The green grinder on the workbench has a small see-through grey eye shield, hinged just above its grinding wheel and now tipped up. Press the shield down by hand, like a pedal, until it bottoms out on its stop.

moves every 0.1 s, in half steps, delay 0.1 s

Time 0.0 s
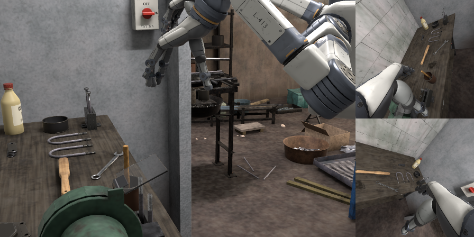C517 R503528556500600500410500544096t515488623i521606624m504606625r487607622l472604602e569496595 L501544455501600500590500456096t515512623i521394624m504394625r487393622l472396602e566540422

hold
Lt507496501i500497499m500499500
Lt537474501i501491496m500491499r500496499
Lt558443487i503475486m500478495r499487495l497496497
Lt551418467i505470479m500461483r497472485l494491493
Lt511411453i505470475m500464479r496469480l490484486
Lt486438464i503484485r496479484l491484485
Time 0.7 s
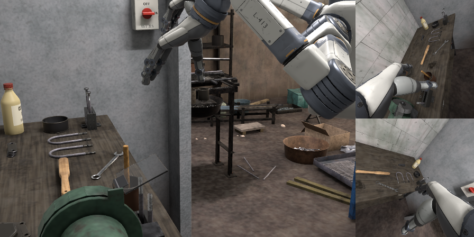C517 R503528556500600499410500544096t515488623i521606624m504606625r487607622l472604602e569496595 L501544455501600500590500456065t580446603i525369610m504362615r486372612l468392600e566540422

Lt479468482i501495495m500491491l494492492
Lt488491496i499501502m500499499r499498498
Lt495506505i493526519m500521514r500511509l499501500
Lt492521512i491558527m500574519r503553521l502523512
Lt483535511i493579520m501601485r506591498l510562505
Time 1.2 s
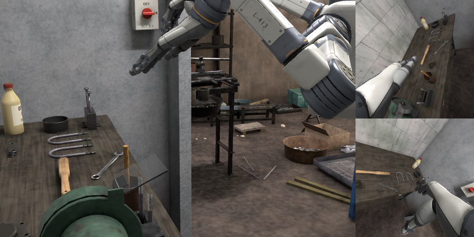C517 R503528556500600499410500544096t515488623i521606624m504606625r487607622l472604602e569496595 L501544455501600500590500456021t558403580i522373613m504361613r483365607l461384593e566540422

Lt470543501i497564506m502580456r507586458l515575476
Lt472536494i499535498m502536457r504548450l512553458
Lt480523493i501515496m501507481r502512468l507517463
Lt492510498i500506499m501502493l503501484
Lt498502499r500500495l501499494
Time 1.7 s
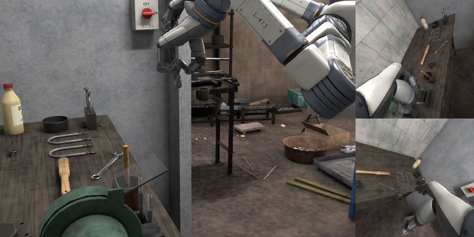C517 R503528556500600499410500544096t515488623i521606624m504606625r487607622l472604602e569496595 L501544455501600500590500456000t524453582i517449625m506456578r490460571l477462563e566540422

L496500488501498503500t498503498i500504499
L493498469502492510500i500503499
L488498445505486515500i500501500r500500499
L482500423506480522500
L478502413507478525500
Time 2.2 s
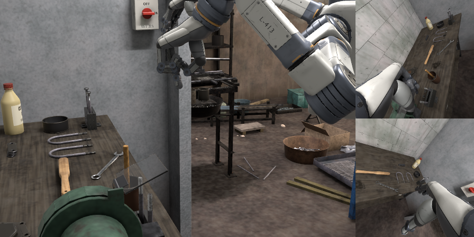C517 R503528556500600499410500544096t515488623i521606624m504606625r487607622l472604602e569496595 L499543447492600502592508463000t521456580i517453624m506457575r490460567l478461559e570545422

L477504408506478526500
L477506410506478526500e530530506
L477510410506476526500
L480516418505478524500
L483520432504482521500
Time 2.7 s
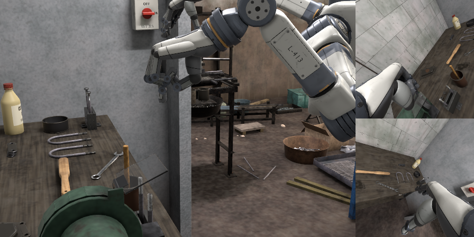C517 R503528556500600499410500544096t515488623i521606624m504606625r487607622l472604602e569497595 L492545422468594504593533484000t521456580i517452625m506457575r490460566l478461559e576554425

L486520449502486516500
L492518462502490512500
L496512479501494507500
hold
hold
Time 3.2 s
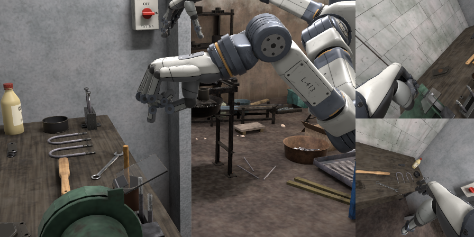C517 R503528556500600499410500544096t515488623i521606624m504606625r487607622l472604602e569497595 L489550411457590503590543494000t521456580i517452625m506457575r490460566l478461559e578558427

L500500500
hold
L498504499
L496520500
L492536499
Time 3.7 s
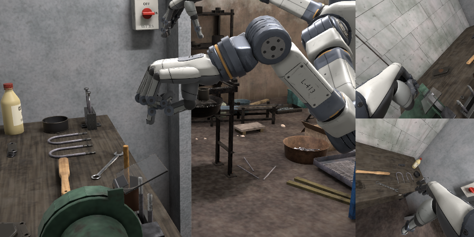C517 R503528556500600499410500544096t515488623i521606624m504606625r487607622l472604602e569497595 L488551411457590502590543494000t521456580i517452625m506457575r490460566l478461559e578559427

L490548498
L490554498
L490550498
L492544499
L502540501
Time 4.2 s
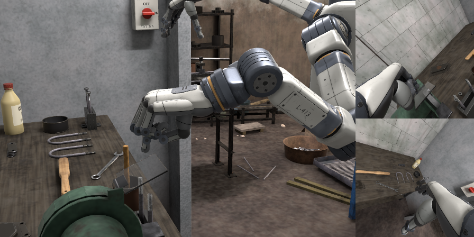C517 R503528556500600499410500544096t515488623i521606624m504606625r487607622l472604602e569497595 L486563411457590502590543494000t521456580i517452625m506457575r490460566l478461559e580563430

L510538502
L511536505
L507534503
L502536501
L498534499
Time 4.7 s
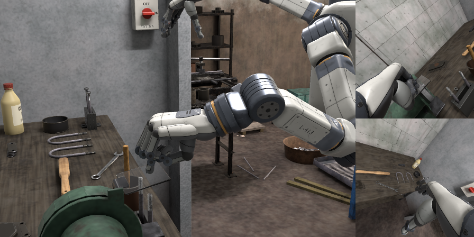C517 R503528556500600499410500544096t515488623i521606624m504606625r487607622l472604602e569497595 L488574411457590502590543494000t521456580i517453624m506457575r490460566l478461559e584569434

L496528498
L494520498i500499500
L494512498
L496508498
Li499498501
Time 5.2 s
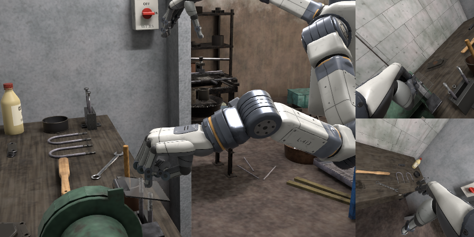C517 R503528556500600499410500544096t515488623i521606624m504606625r487607622l472604602e569497595 L487579411457590502590543494000t521456580i517453624m506457575r490460566l478461559e583570435

Li499496501
Li500498501
Li500501500
L498502499
L498506499i500501500
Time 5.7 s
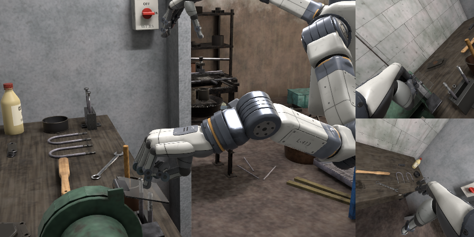C517 R503528556500600499410500544096t515488623i521606624m504606625r487607622l472604602e569497595 L487580411457590502590543494000t521456580i517451625m506457575r490460566l478461559e583570435

L496510498
hold
hold
L498506499
L506490502
L516466504e513488490
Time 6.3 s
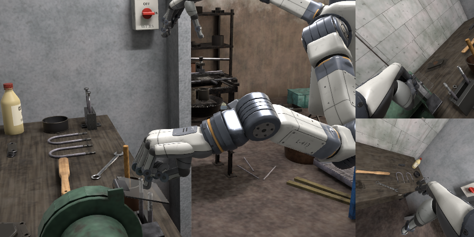C517 R503528556500600499410500544096t515488623i521606624m504606625r487607622l472604602e569497595 L486580411456590502590544494000t521456580i517453624m506457575r490460566l478461559e583570435

L528438510e519482486
L540424514
L547424517
L550428516
L548438515
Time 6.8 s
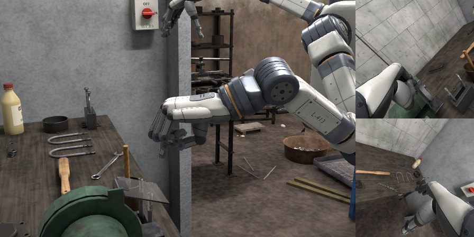C517 R503528556500600499410500544096t515488623i521606624m504606625r487607622l472604602e569496595 L496562414457590502590543494000t521456580i517453624m506457575r490460566l478461559e589566432

L541450515
L532464511
L525476508
L514488504
hold
